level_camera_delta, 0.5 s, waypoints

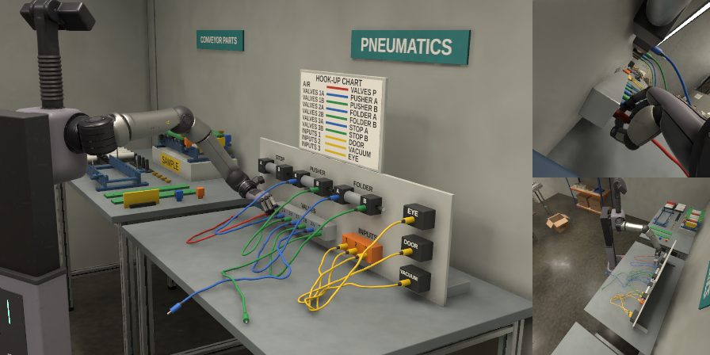R 32 587 1957, 50 85 -18, 41 -41 -82, 1, tips 12 30 89, 15 49 92, 5 37 53, -8 36 47. Base. Camera 1488, 0 23 97, 100 -1 0

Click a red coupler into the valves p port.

R501501505500499500502t500498500i500502500m500500500r500500500 B500500501
